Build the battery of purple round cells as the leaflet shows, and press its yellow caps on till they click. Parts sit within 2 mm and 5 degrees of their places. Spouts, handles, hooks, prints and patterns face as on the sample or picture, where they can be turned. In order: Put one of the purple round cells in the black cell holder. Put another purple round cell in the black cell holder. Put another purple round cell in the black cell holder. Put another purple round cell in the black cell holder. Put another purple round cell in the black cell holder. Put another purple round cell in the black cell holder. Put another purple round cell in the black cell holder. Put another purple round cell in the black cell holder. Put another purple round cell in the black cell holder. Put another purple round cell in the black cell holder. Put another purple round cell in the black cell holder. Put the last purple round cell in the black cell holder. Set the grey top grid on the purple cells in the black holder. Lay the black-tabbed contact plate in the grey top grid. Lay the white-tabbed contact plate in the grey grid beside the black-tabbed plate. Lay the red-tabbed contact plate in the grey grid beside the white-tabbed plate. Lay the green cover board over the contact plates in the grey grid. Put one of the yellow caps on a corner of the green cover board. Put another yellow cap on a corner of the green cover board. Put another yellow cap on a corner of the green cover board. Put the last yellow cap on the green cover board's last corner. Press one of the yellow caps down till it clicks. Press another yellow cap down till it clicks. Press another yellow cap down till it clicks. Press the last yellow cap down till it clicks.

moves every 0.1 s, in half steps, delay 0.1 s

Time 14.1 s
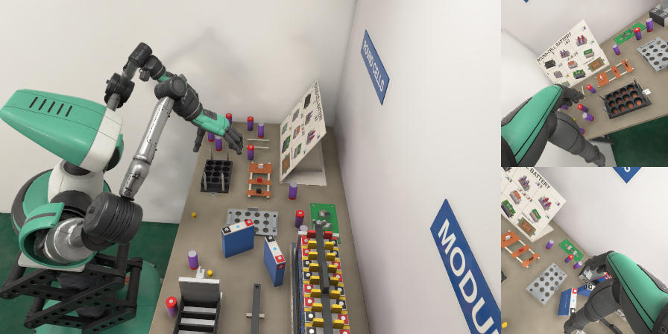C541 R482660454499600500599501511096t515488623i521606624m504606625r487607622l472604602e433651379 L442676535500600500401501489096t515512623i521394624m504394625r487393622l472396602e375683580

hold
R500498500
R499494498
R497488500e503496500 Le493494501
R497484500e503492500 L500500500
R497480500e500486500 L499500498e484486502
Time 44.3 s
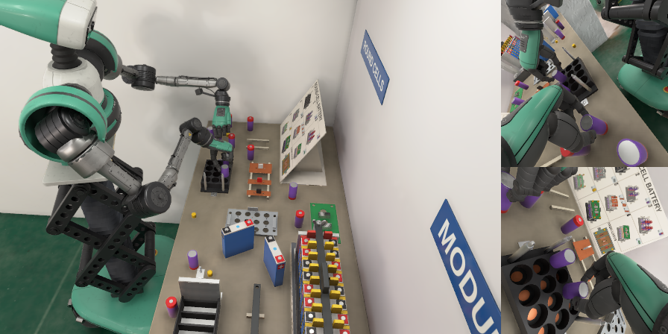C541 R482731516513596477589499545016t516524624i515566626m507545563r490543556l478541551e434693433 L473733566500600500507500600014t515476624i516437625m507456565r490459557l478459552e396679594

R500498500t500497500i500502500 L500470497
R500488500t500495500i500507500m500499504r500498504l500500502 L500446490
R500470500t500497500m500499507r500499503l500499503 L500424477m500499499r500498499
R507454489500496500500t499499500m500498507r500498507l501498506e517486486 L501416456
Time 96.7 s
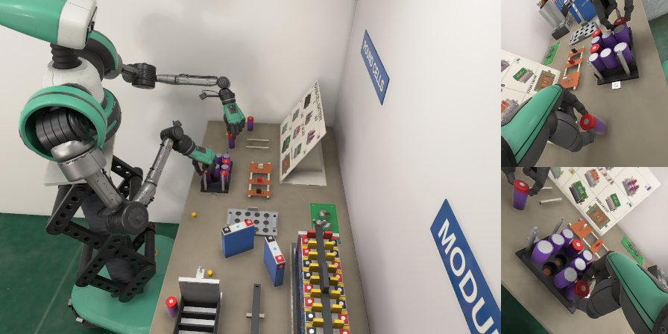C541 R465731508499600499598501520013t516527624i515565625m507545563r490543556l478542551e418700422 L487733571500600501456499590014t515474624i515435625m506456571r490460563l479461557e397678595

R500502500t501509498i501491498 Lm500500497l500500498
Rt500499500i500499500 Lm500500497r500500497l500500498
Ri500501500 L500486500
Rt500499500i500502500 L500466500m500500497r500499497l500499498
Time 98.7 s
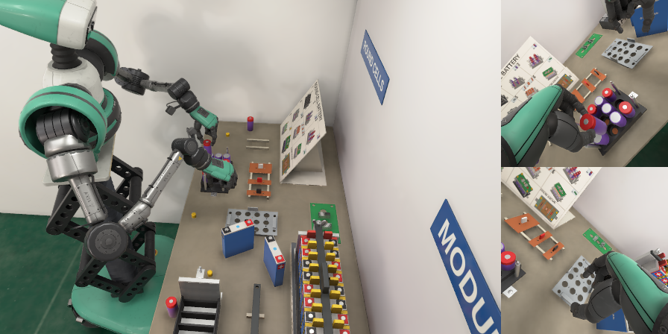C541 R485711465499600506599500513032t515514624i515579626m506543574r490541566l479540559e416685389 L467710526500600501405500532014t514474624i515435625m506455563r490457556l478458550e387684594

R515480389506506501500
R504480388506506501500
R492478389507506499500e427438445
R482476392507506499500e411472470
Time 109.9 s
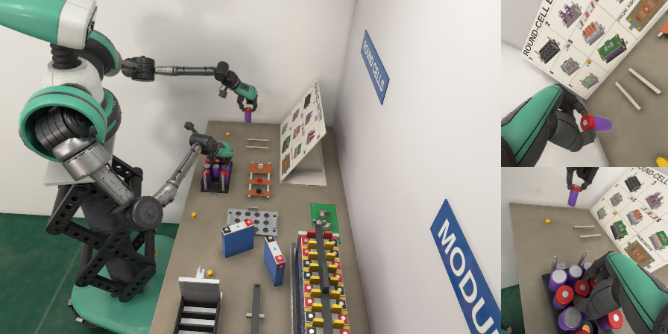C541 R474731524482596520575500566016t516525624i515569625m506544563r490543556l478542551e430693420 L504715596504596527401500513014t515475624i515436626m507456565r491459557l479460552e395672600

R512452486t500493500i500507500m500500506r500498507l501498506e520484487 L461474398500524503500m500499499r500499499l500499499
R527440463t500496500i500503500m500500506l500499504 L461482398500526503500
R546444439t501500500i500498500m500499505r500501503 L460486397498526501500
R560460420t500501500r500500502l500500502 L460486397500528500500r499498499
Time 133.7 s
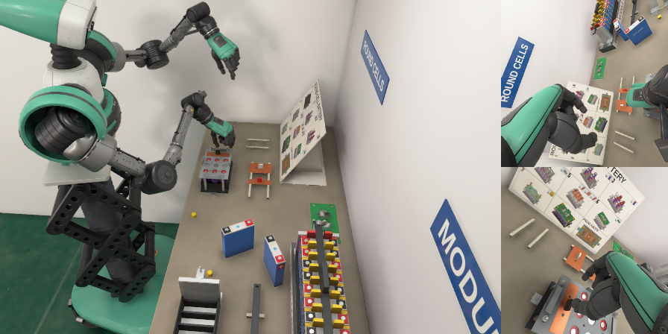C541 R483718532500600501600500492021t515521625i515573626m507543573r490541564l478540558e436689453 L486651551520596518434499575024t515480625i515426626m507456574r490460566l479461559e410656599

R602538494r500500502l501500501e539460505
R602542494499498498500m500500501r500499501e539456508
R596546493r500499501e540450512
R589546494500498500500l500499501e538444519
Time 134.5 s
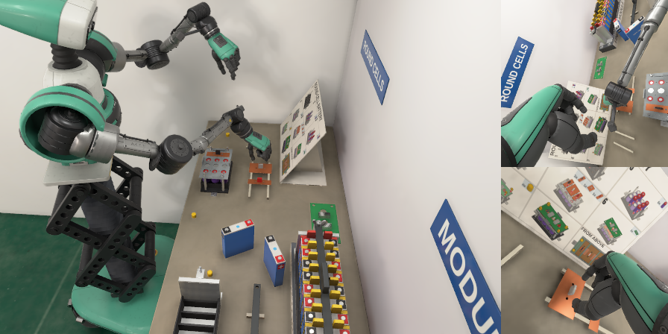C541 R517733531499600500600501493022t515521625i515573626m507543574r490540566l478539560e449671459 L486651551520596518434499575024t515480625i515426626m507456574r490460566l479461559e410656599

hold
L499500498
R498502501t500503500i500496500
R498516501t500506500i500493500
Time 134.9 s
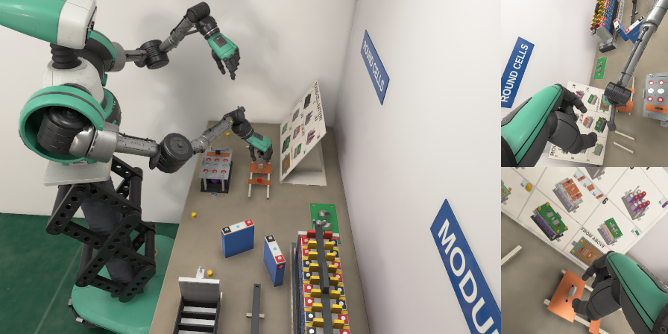C541 R517733531499600500600501494022t515521625i515572626m507543574r490540566l478539560e449670460 L486651551520596518434499575024t515480625i515426626m507456574r490460566l479461559e410656599

R498530501e501496507
R498538501t500505500i500493500e502492509
R500534500500500497500t500505500i501493500e500492510
R498520501t500505500i501493500e498496507
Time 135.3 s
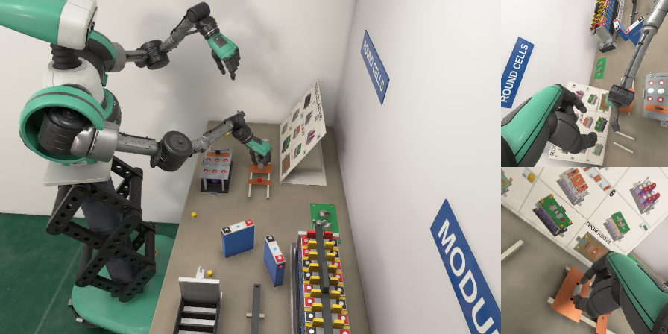C541 R517739531499600500600501493011t515527625i515564626m507543574r490540566l478539560e449670461 L486651551520596518434499575024t515480625i515426626m507456574r490460566l479461559e411656599

Rt500505500i501493500
Rt500501499i500497499
Rt500505498i501493497m500500499r500500499l501500499
Rt501510497i502489496m500500497r500500497l501500497
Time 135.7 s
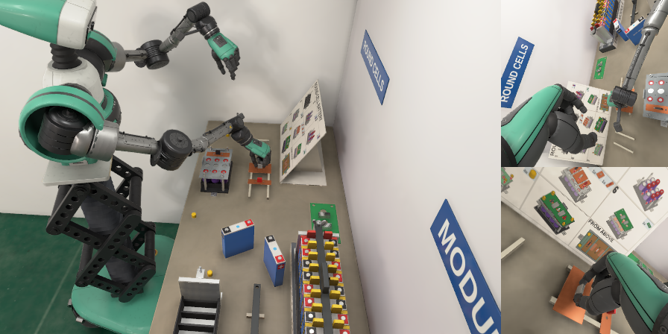C541 R517741531500600500600500494007t515529625i516560626m507543574r490540566l478539560e448669462 L486651551520596518434499575024t515480625i515426626m507456574r490460566l479461559e410656599

Rt501513496i502488496
Rm500500497r500500497l501500497
Rt501512497m500500497r500500497l501501497
R500496500m500500497
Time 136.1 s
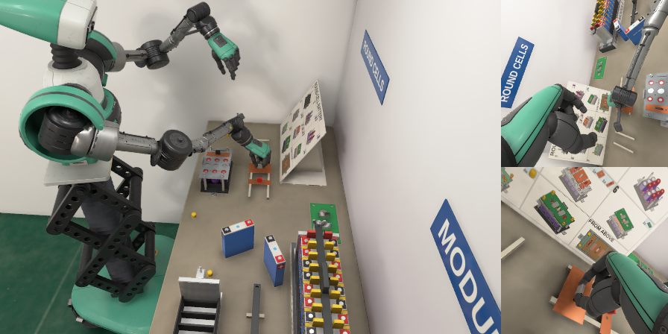C541 R517741531500600500600500494006t515530624i516559625m507543571r490540563l479539557e448669462 L486651551520596518434499575024t515480625i515426626m507456574r490460566l479461559e410656599

R500480500m500500497r500500497l500500498e511490489
R497456500m500500497r500501497l500500498e521478478
R486430495e528474461
R471414492m500500497r500501498l500501498e529476449
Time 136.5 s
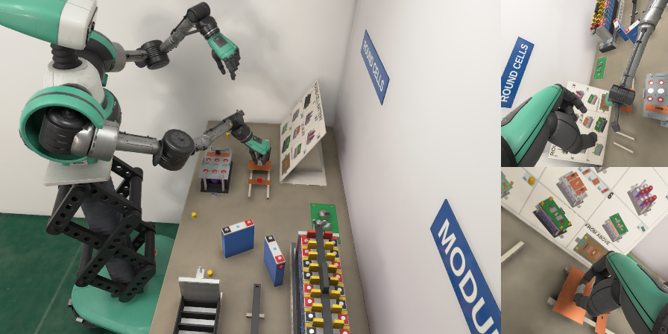C541 R516736531500600500600500494006t515530624i516559625m507544567r490540559l479539554e451668460 L486651551520596518434499575024t515480625i515426626m507456574r490460566l479461559e411656599

R449414487
R428420483m500500497r500501498
R412436478
R403450477m500501498r500501499l500501499
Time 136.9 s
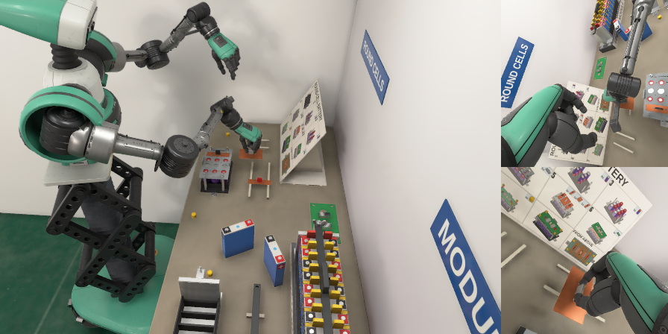C541 R505719528501600500600499494006t515530624i516559625m507544564r490541557l479540552e456664448 L486651551520596518434499575024t515480625i515426626m507456574r490460566l479461559e410656599

R396466474e502506458
R395478476r499501499l500501499e499508466
R398500476e493516472
R408520480e487524480
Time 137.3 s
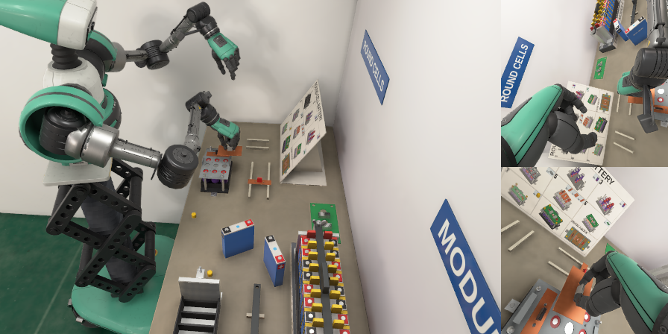C541 R485713523501600500600499494006t515530624i516559625m507545562r490542556l478541551e456666439 L486651551520596518434499575024t515480625i515426626m507456574r490460566l479461559e410656599

R438538485e486526488
R468542495e488520494
R489530496
R497510500
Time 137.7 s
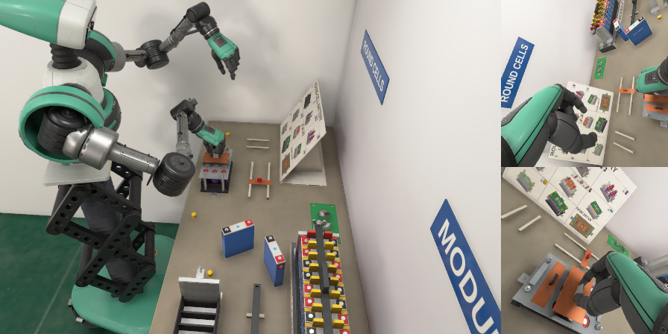C541 R473720520500600500600500494006t515530624i516559625m507545562r490542556l478542551e454670436 L486651551520596518434499575024t515480625i515426626m507456574r490460566l479461559e410656599

hold
hold
R502502499501502502500
R503504498500504503500
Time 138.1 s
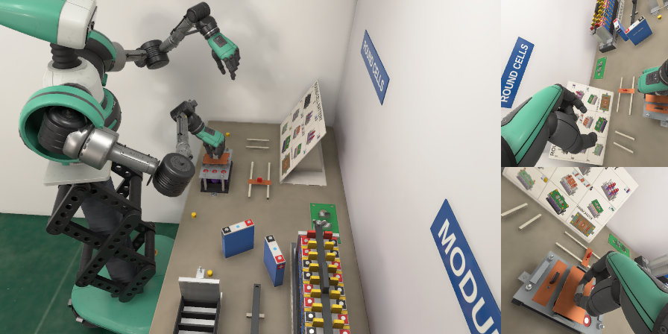C541 R473720520500600500600500494006t515530624i516559625m507545562r490542556l478542551e453671436 L486651551520596518434499575024t515480625i515426626m507456574r490460566l479461559e410656599

R503510498
R501514502500502500500
R500518500
R500516500
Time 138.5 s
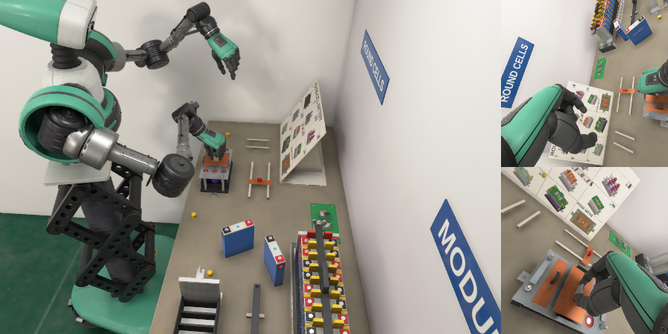C541 R474723520499600500600501491006t515530624i516559625m507545562r490542556l478542551e453672436 L486651551520596518434499575024t515480625i515426626m507456574r490460566l479461559e410656599

hold
hold
hold
R500502500t502509498i501492498r500501500
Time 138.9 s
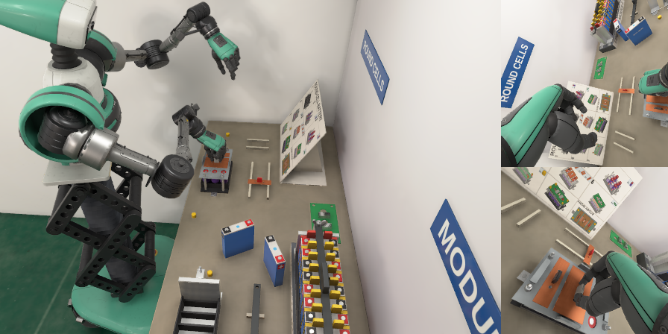C541 R474725520499600500600501491006t515530624i516559625m507545562r490542556l478542551e452672436 L486651551520596518434499575024t515480625i515426626m507456574r490460566l479461559e410656599

Rt500503499i500497499r500501500
Rt500499500i500501500r500499500
R497498500t500499500r500499500
Rt500498500i500502500
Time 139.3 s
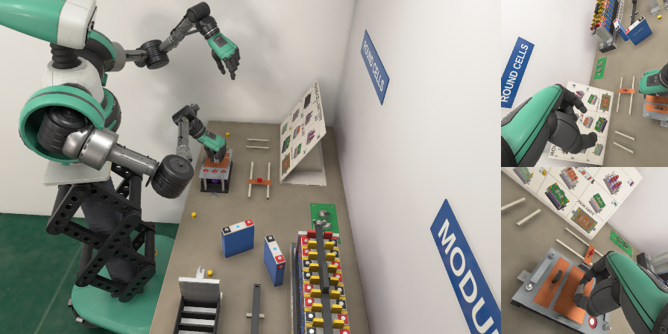C541 R474725520499600500600501491008t515529624i516561626m507545562r490542556l478542551e452672436 L486651551520596518434499575024t515480625i515426626m507456574r490460566l479461559e410656599

R500496500t500498500i500502500
R500496500t500494500i500507500m500500502r500500501l500499501
R500492500t500491500i499511500r500498503
R502478499t500494500m500500505r500499506l501498505
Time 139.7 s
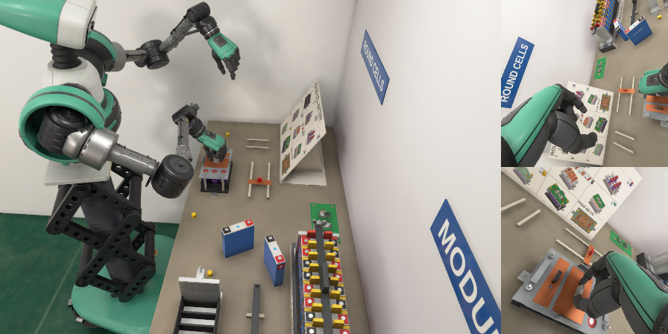C541 R474725520499600500600501491015t515525624i516565626m507545563r490542557l478541551e452672436 L486651551520596518434499575024t515480625i515426626m507456574r490460566l479461559e410656599

R510464497m499500506r500499504l501499504
R544462488m499500506r500500503l501498504
R581470480m500500506r500500502l500500504e518470481
R607482472500498500500m500499504r500500502e517468476
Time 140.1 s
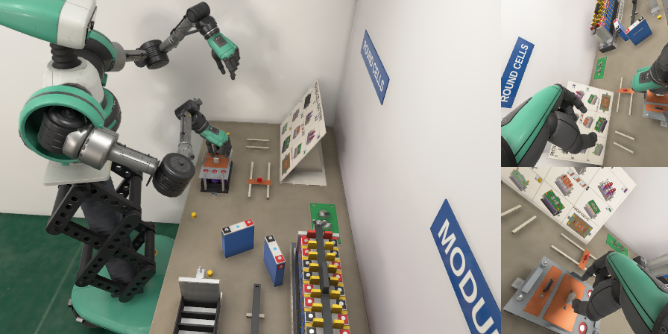C541 R480718519499600500600501491023t515520624i515573626m506544570r490540562l479539556e454670435 L486651551520596518434499575024t515480625i515426626m507456574r490460566l479461559e410656599

R615492471m500499503r500500502e514474479
R613506470500498500500r500500502l501500501e507482487
R607522472500498500500m500500501r500500502l501500501e505490496
R593546476r500500502e499500506
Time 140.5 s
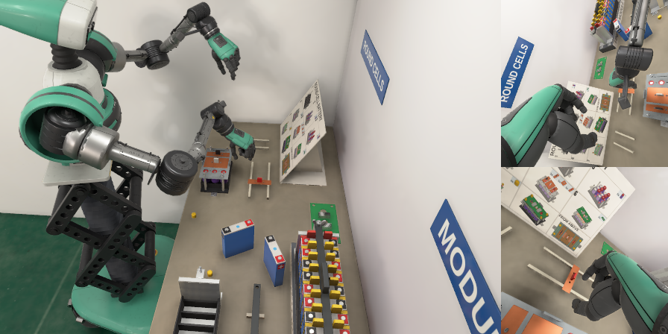C541 R502718513498600500600502493023t515520624i515573626m506543574r490540564l479539559e457665432 L486651551520596518434499575024t515480625i515426626m507456574r490460566l479461559e410656599

R570570483500498497500
R541574491
R518560496
R503536498
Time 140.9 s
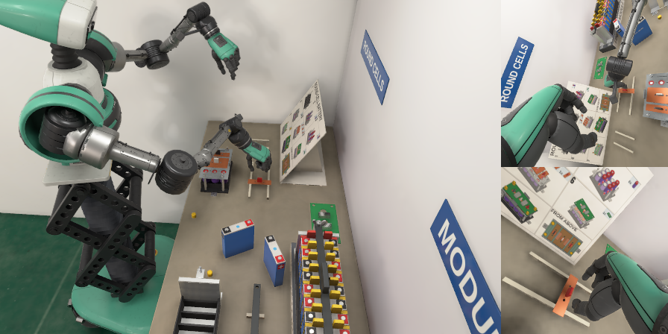C541 R515731510499600500600501494023t515520624i515573626m506543574r490540566l479539560e456666434 L486651551520596518434499575024t515480625i515426626m507456574r490460566l479461559e410656599

hold
hold
hold
R498516501t500503500i500495500
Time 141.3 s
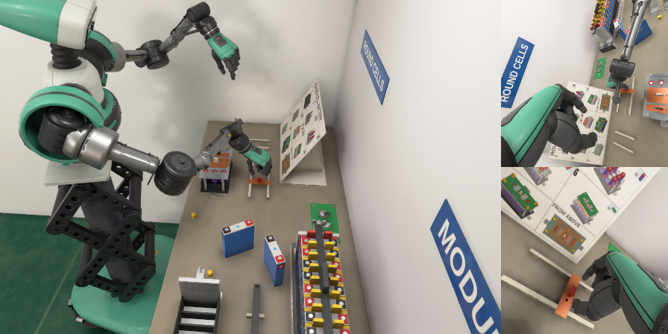C541 R515734510500600500600500494023t515520624i515573626m506543574r490540566l479539560e455668435 L486651551520596518434499575024t515480625i515426626m507456574r490460566l479461559e410656599

R500530503t500505500i500493500
R500538503i500493500
R501532502t500504500i500493499
R500522500t500504500i501493499
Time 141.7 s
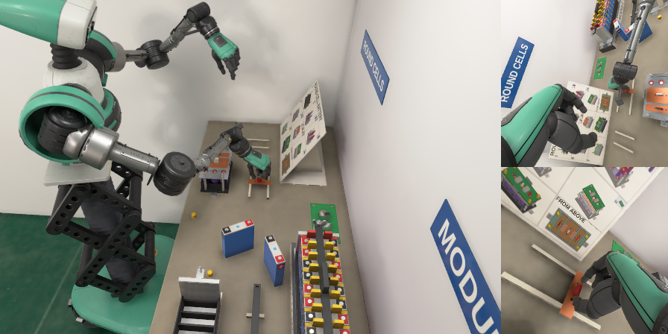C541 R515739510500600500600500494015t515525624i515567626m506543574r490540566l479539560e454670436 L486651551520596518434499575024t515480625i515426626m507456574r490460566l479461559e410656599

Rt500504500i501494500
Rt500504500
Rt500504500i500496500
Rt499500500i500499500
